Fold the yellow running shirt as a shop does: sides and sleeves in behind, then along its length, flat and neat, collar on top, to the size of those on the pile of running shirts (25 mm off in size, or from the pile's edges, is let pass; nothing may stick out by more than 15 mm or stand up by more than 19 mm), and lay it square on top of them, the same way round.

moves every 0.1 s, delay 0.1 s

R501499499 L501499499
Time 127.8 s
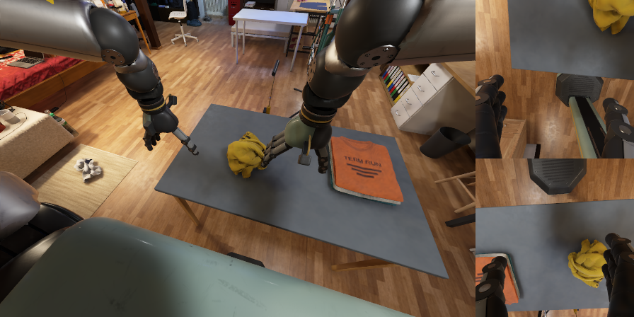C553 R538590312500600500404500526126t500425645i523574647m500574647r477574647e601500274 L449602335499600499597500474126t500576645i523426647m500426647r477426647e393500293 E516553

R499504501500499500500t500503500i500496500m500496500r500496500
R496511505500497500500t500507500i500493500m500493500r500493500
R493520511500495500500t500510500i500490500m500490500r500490500
R490528516500492500500t500511500i500490500m500490500r500490500
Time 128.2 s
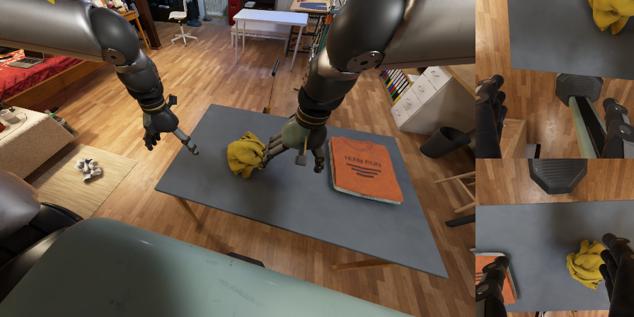C553 R537593314500600500403500523121t500429645i523568647m500568647r477568647e600501276 L449602335499600499597500474126t500576645i523426647m500426647r477426647e393500293 E516553

R488533519501491500500t500509500i500489500m500489500r500489500
R487533519501491500500t500507500i500489500m500489500r500489500
R487533519500491501500t500506499i500489499m500489499r500489499e480517521
R488532519501491501500t500506499i500489499m500489499r500489499
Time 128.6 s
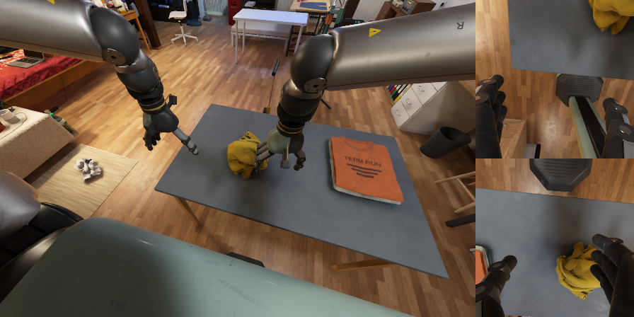C553 R530610324500600499400500508096t500440646i523554647m500554647r477554647e590510288 L449602335499600499597500474126t500576645i523426647m500426647r477426647e393500293 E516553

R488533518501491500500t500507500i500489500m500489500r500489500
R488533518501491500500t500508499i500494500m500494500r500494500
R488533519501492500500t500509499i500494500m500494500r500494500
R488533519501492501500t500510500i500495500m500495500r500495500
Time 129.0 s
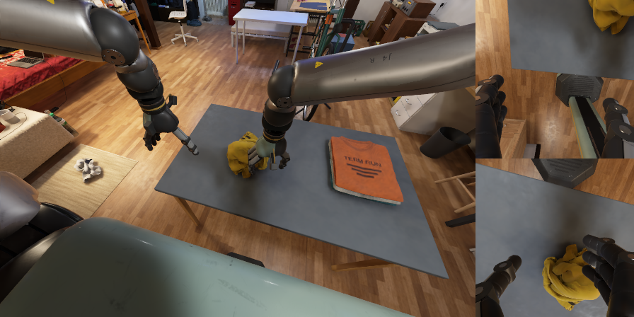C553 R525623332500600500400500496081t500446645i523545647m500545647r477545647e584517294 L449602335499600499597500474126t500576645i523426647m500426647r477426647e393500293 E516553

R488533519501491501500t500510500e476521514
R488532519500491500500t500503500i500497500m500497500r500497500
R487532519501491500500t500514499i500491499m500491499r500491499
R488533519501491500500t500499500i500499500m500499500r500499500 L500499498
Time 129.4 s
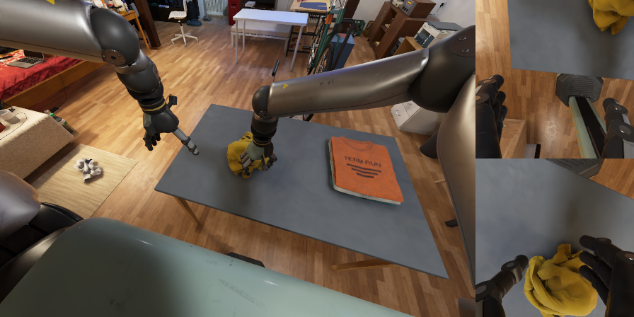C553 R520638341500600499401500483068t500455645i523540646m500540646r477540646e573527300 L449602335499600499597500474126t500576645i523426647m500426647r477426647e393500293 E516553

R488532519501491500500t500502500
R488532519501491501500e475534508
R489528517501492501500t500501500e482536506
R492521512501495500500t500501500i500501500m500501500r500501500e487531504
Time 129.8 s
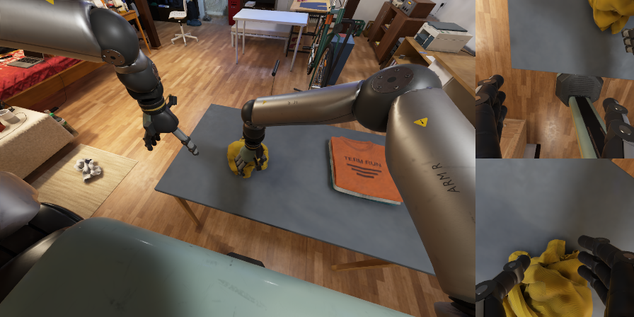C553 R514653349500600499405500470064t500458645i523539646m500539646r477539646e562539304 L449602335499600499597500474126t500576645i523426647m500426647r477426647e393500293 E516553

R496512506501497500500
R499504501
hold
hold
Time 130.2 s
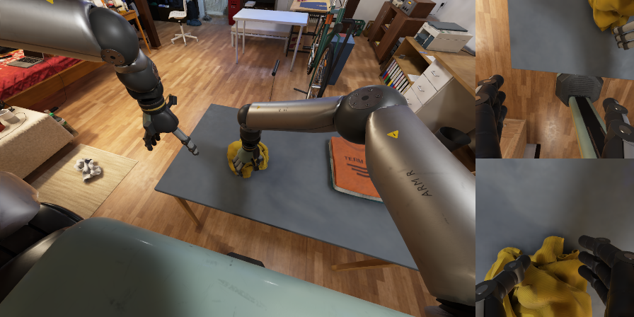C553 R512657352500600500406500466064t500458645i523539646m500539646r477539646e558547305 L449602335499600499597500474126t500576645i523426647m500426647r477426647e393500293 E516553

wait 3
R501499498
hold
R501498498
hold
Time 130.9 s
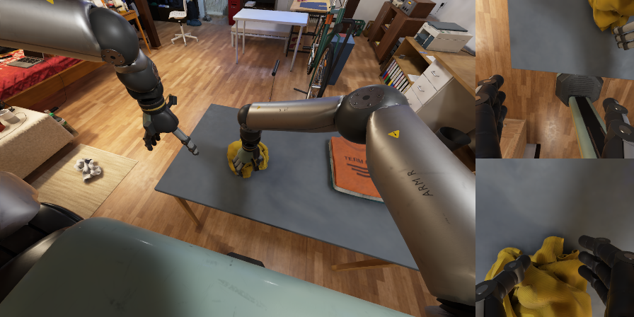C553 R512657352500600500406500466064t500458645i523539646m500539646r477539646e558547305 L449602335500600499597500474126t500576645i523426647m500426647r477426647e393500293 E516553

hold
R501505498
R502512497e501515502
R502518497e501524502
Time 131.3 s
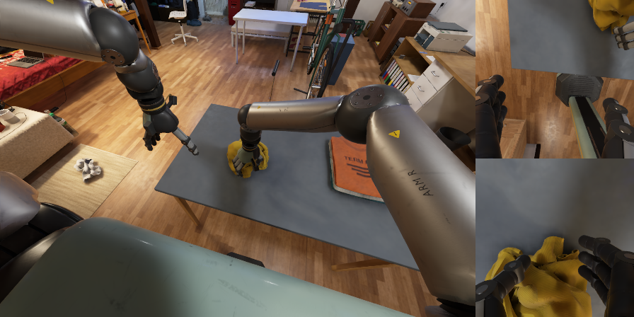C553 R512658352500600500406500466064t500458645i523539646m500539646r477539646e558548305 L449602335500600499597500474126t500576645i523426647m500426647r477426647e393500293 E516553

R503522497e500526500
R503524496e500527499
R503524496e497523499
R502519496
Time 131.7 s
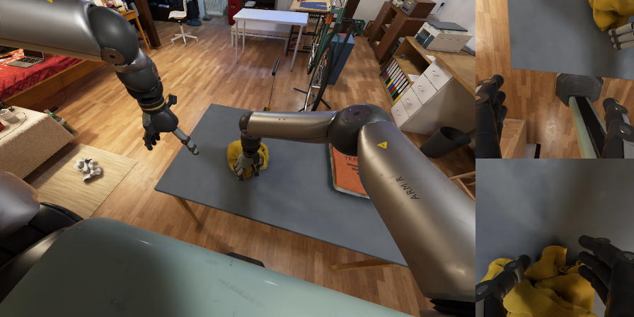C553 R513667351500600500406500466064t500458645i523539646m500539646r477539646e560558305 L449602335499600499597500474126t500576645i523426647m500426647r477426647e393500293 E516553

R501514497
R502506499
R501502498
hold
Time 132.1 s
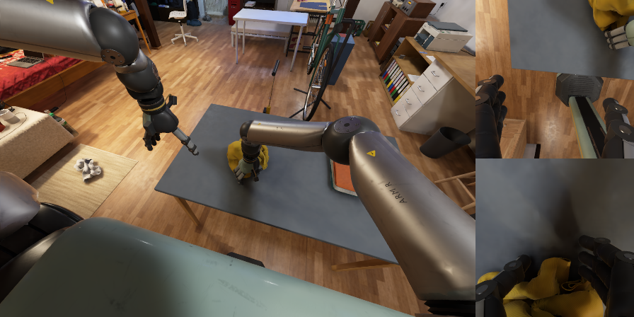C553 R514674350500600500406500466064t500458645i523539646m500539646r477539646e559563305 L449602335500600499597500474126t500576645i523426647m500426647r477426647e393500293 E516553

hold
Rt500502500i500498500m500498500r500498500
Rt500505500i500495500m500495500r500495500
hold
Rt500505500i500495500m500495500r500495500
Rt500505500i500495500m500495500r500495500
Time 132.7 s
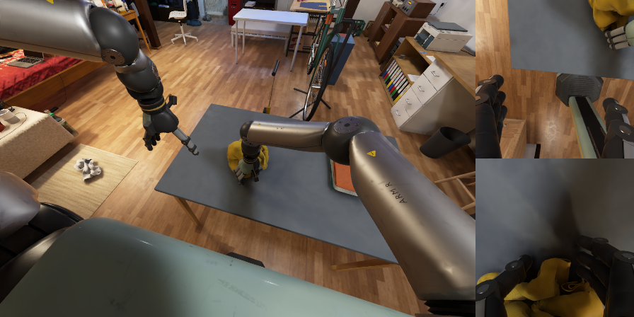C553 R514674350500600500406500466057t500461645i523536646m500536646r477536646e559563305 L449602335500600499597500474126t500576645i523426647m500426647r477426647e393500293 E516553

Rt500505500i500495500m500495500r500495500
Rt500505500i500495500m500495500r500495500
Rt500505500i500495500m500495500r500495500
Rt500505500i500495500m500495500r500495500
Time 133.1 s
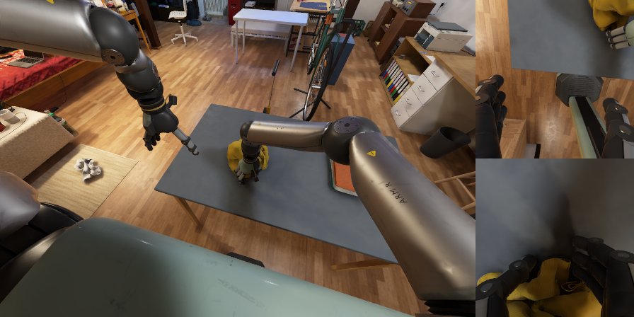C553 R514674350500600500406500466046t500466645i523530647m500530647r477530647e559563305 L449602335499600499597500474126t500576645i523426647m500426647r477426647e393500293 E516553

Rt500505500i500495500m500495500r500495500
Rt500505500i500495500m500495500r500495500
Rt500505500i500495500m500495500r500495500
Rt500505500i500495500m500495500r500495500
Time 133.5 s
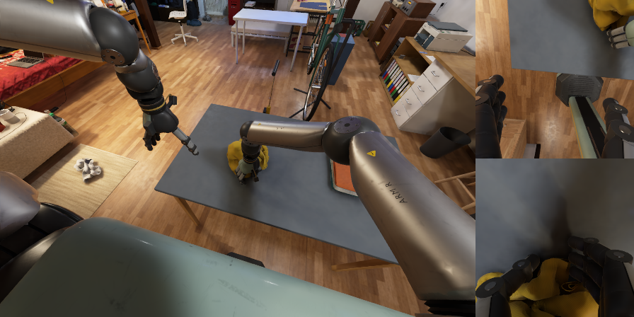C553 R514674350500600500406500466037t500471645i523526647m500526647r477526647e559563305 L449602335499600499597500474126t500576645i523426647m500426647r477426647e393500293 E516553

Rt500505500i500495500m500495500r500495500
Rt500505500i500495500m500495500r500495500
Rt500505500i500495500m500495500r500495500
Rt500505500i500495500m500495500r500495500
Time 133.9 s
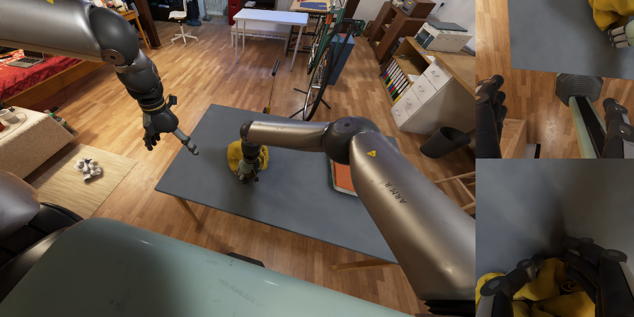C553 R514674350500600500406500466026t500476645i523520647m500520647r477520647e559563305 L449602335499600499597500474126t500576645i523426647m500426647r477426647e393500293 E516553

Rt500505500i500495500m500495500r500495500
Rt500505500i500495500m500495500r500495500
Rt500505500i500495500m500495500r500495500
Rt500505500i500495500m500495500r500495500
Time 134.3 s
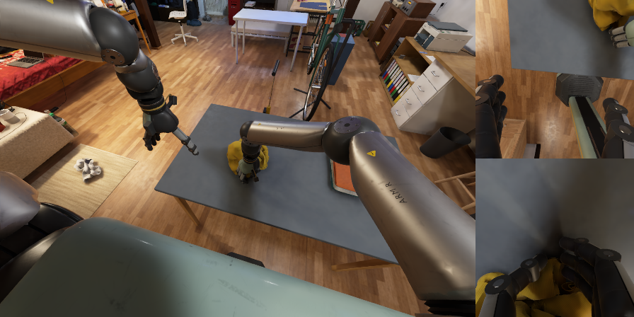C553 R514674350500600500406500466014t500482645i523514647m500514647r477514647e559563305 L449602335500600499597500474126t500576645i523426647m500426647r477426647e393500293 E516553

Rt500505500i500495500m500495500r500495500
Rt500505500i500495500m500495500r500495500
Rt500505500i500495500m500495500r500495500
Rt500505500i500495500m500495500r500495500
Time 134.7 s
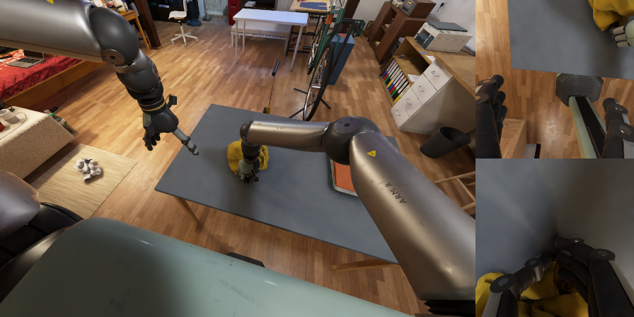C553 R514674350500600500406500466005t500487645i523509647m500509647r477509647e559563305 L449602335500600499597500474126t500576645i523426647m500426647r477426647e393500293 E516553

Rt500505500i500495500m500495500r500494500
Rt500505500i500495500m500495500r500494500
Rt500506500i500495500m500494500r500495500
Rt500506500
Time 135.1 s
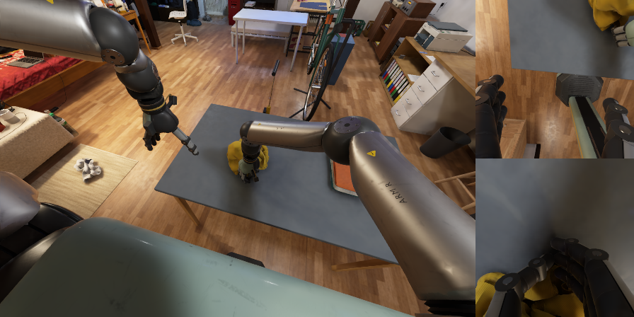C553 R514674350500600500406500466000t500491646i523504647m500505648r477504647e559563305 L449602335500600499597500474126t500576645i523426647m500426647r477426647e393500293 E516553

Rt500507499
Rt500514493i500493497m500489495r500493497
Rt500526484i500488493m500483491r500487493
Rt500533477i500484491m500477488r500483490
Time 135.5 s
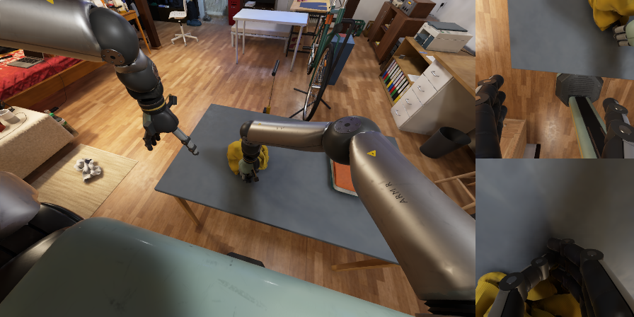C553 R514674350500600500406500466000t500494645i523496645m500506649r477496645e559563305 L449602335500600499597500474126t500576645i523426647m500426647r477426647e393500293 E516553

hold
Rt500528480i500494496r500493496
Rt500525482i500498499r500498499
Rm500473487r500500501
Ri500501501
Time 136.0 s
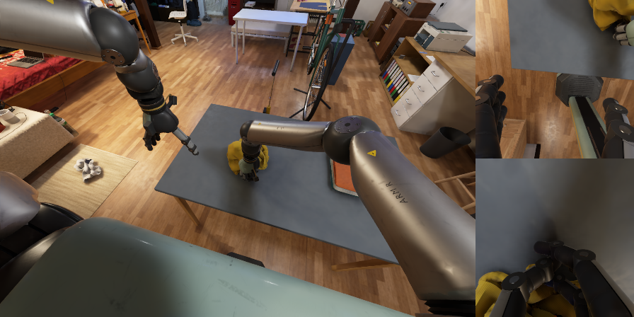C553 R514674351500600500406500466000t500501643i523484638m500510650r477484638e559563305 L449602335499600499597500474126t500576645i523426647m500426647r477426647e393500293 E516553

hold
Rt500523484
hold
hold
Rr500500499
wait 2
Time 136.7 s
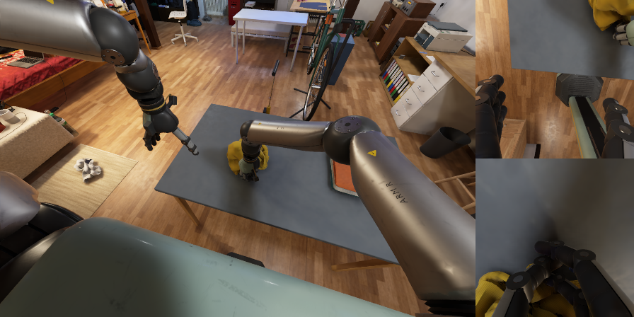C553 R514674351500600500406500466000t500503643i523485639m500511650r477485638e559563305 L449602335499600499597500474126t500576645i523426647m500426647r477426647e393500293 E516553

Rt500522483
Rm500471486
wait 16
R500498498t500520485i500501500m500472487r500501501
R500495498t500507494i500516506m500487493r500516506
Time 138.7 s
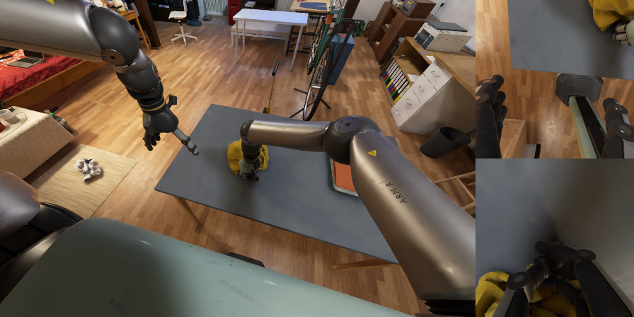C553 R514674351500600500406500466000t500503642i523485639m500512650r477485638e559563305 L449602335499600499597500474126t500576645i523426647m500426647r477426647e393500293 E516553

R501491499t500480503i500534509m500513498r500535510
R501488499t500456504i500554508m500529498r500554508
R501487499t500458504i500544504m500525498r500544504
R501487499t500464501i500529500m500520498
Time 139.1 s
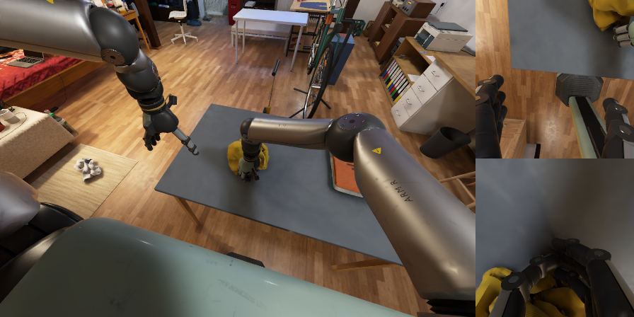C553 R514671350500600500406500466012t500491644i523513647m500520649r477513647e560560305 L449602335500600499597500474126t500576645i523426647m500426647r477426647e393500293 E516553

R501487500i500513498m500511497r500513498
R500487500t500491498i500506499m500507499r500506499
R500487499
R501488499t500499499
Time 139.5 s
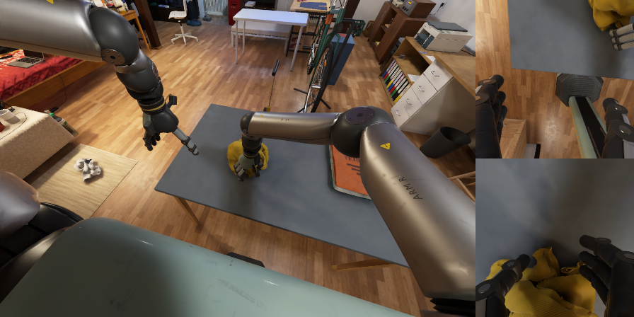C553 R514665351500600500406500466067t500456646i523542647m500541647r477541647e561557305 L449602335499600499597500474126t500576645i523426647m500426647r477426647e393500293 E516553

R501490499
R501492499
hold
hold
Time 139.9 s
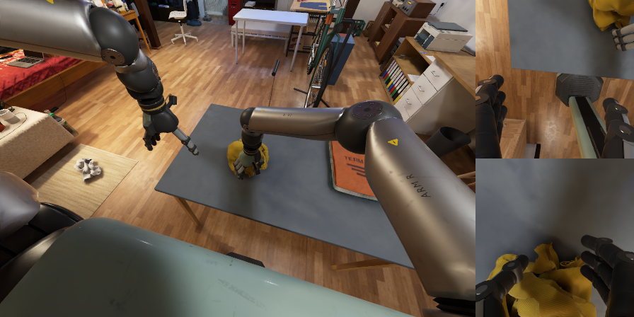C553 R514661351500600500406500466070t500455645i523543647m500543647r477543647e562554305 L449602335500600499597500474126t500576645i523426647m500426647r477426647e393500293 E516553

hold
R501502500500502500500t500503500i500497500m500497500r500497500
R502505503500504500500t500505500i500495500m500495500r500495500
R504508507500506500500
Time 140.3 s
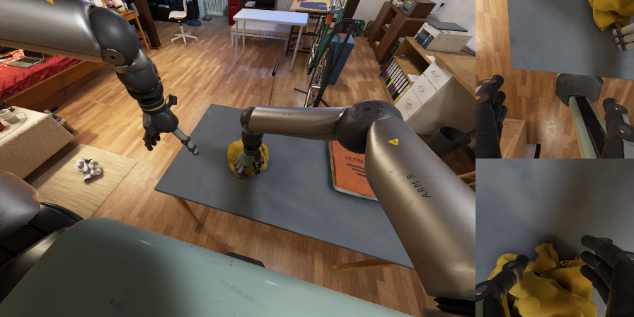C553 R514661351500600500406500467070t500455645i523543647m500543647r477543647e562555305 L449602335500600499597500474126t500576645i523426647m500426647r477426647e393500293 E516553

R505511509500508500500t500505500i500495500m500495500r500495500
R504513509500508500500i500498500m500498500r500498500
R503513508501507500500t500513498i500493499m500493499r500493499
R502515504501504500500t500502500i500499500m500498500r500499500
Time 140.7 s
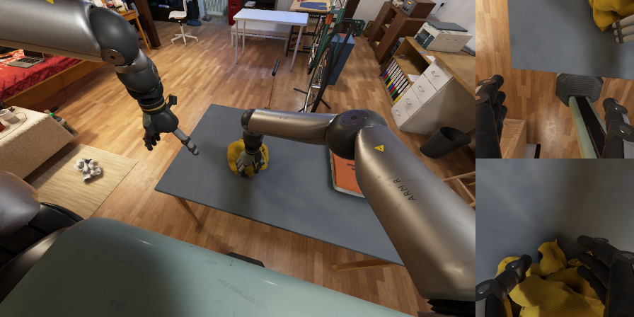C553 R515666355500600499403500477059t500460645i523537647m500538647r477537647e558560305 L449602335499600499597500474126t500576645i523426647m500426647r477426647e393500293 E516553

R502515502m500499500
R501512501
R501508500i500501500
R501505499
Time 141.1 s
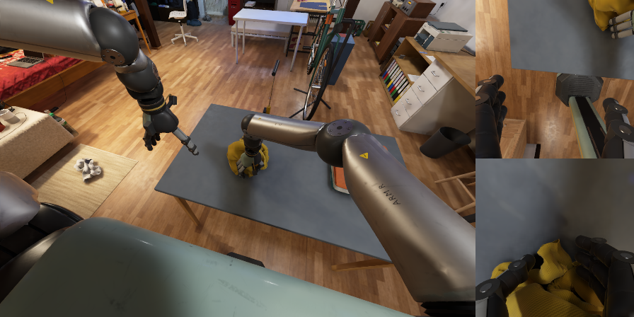C553 R516673357500600500402500481054t500464645i523536647m500535647r477536647e555565304 L449602335499600499597500474126t500576645i523426647m500426647r477426647e393500293 E516553

hold
hold
hold
Rt500504500i500496500m500496500r500497501
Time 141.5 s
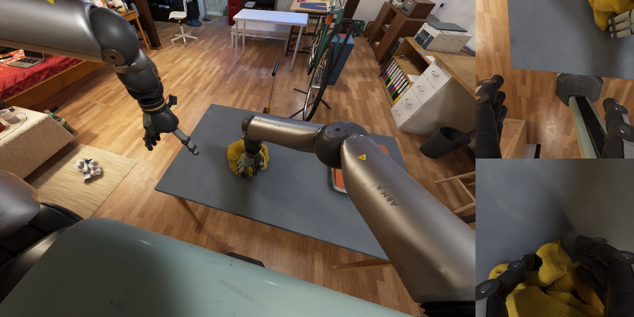C553 R516673358500600500402500481055t500463645i523536647m500535647r477536646e555566305 L449602335500600499597500474126t500576645i523426647m500426647r477426647e393500293 E516553

Rt500505500i500495500m500495500r500495501
Rt500505500i500495500m500495500
Rt500506500i500495500m500495500r500495500
Rt500506500i500495500m500495500r500495500
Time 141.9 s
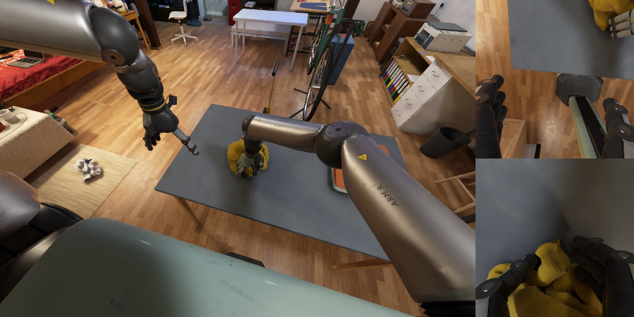C553 R516673358499600501402499480047t500467645i523532647m500531647r477534647e556566305 L449602335500600499597500474126t500576645i523426647m500426647r477426647e393500293 E516553

Rt500506500i500495500m500495500r500495500
R502501498t500506500i500495500m500495500
Rt500506500i500495500m500495500r500495501
Rt500506500i500495500m500495500
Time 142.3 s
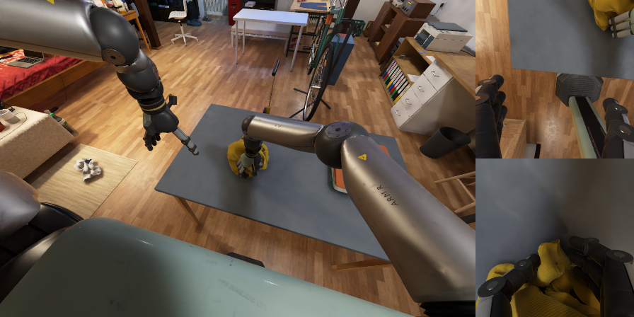C553 R516674358499600500402499480035t500473645i523526647m500526647r477531646e556566304 L449602335500600499597500474126t500576645i523426647m500426647r477426647e393500293 E516553

Rt500506500i500495500m500495500r500495500
Rt500506500i500495500m500495500r500495500
Rt500506500i500495500m500495500r500494500
Rt500506500i500495500m500495500
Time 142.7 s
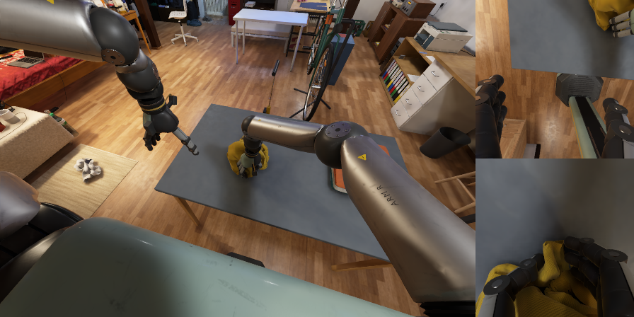C553 R516674358500600500402500481023t500479645i523521647m500520647r477528647e556566304 L449602335499600499597500474126t500576645i523426647m500426647r477426647e393500293 E516553

Rt500506500i500495500m500495500r500495500
Rt500506500i500495500m500495500r500495500
Rt500506500i500495500m500495500r500495500
Rt500506500i500495500m500494500r500495500
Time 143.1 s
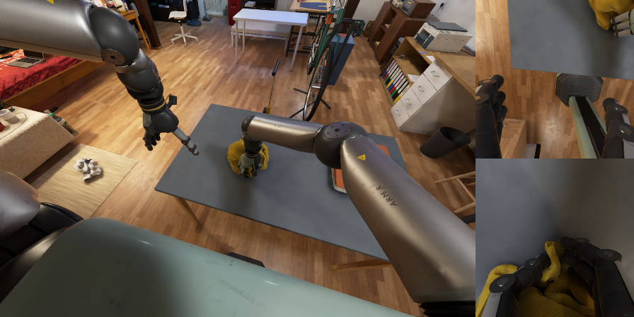C553 R516674357500600500402500481012t500485645i523515647m500515647r477523647e555566304 L449602335500600499597500474126t500576645i523426647m500426647r477426647e393500293 E516553

Rt500506500i500495500m500494500r500495500
Rt500507500i500495500m500494500r500495500
Rt500507499i500494500m500493499r500495500
Rt500508499i500494500m500493499r500495500
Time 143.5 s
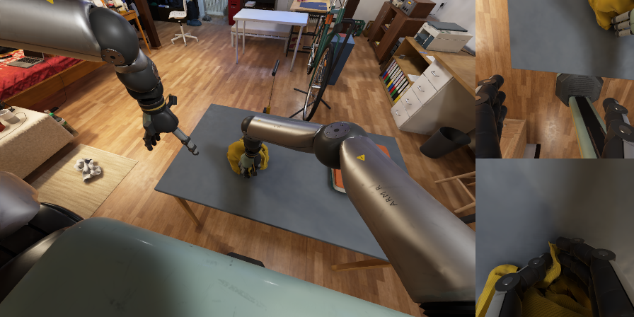C553 R516674357500600500402500481004t500490646i523510647m500511648r477518647e555566304 L449602335499600499597500474126t500576645i523426647m500426647r477426647e393500293 E516553

Rt500503499i500494500m500497499r500494500
Rt500503498i500494499
Ri500494499r500494500
Rr500494499
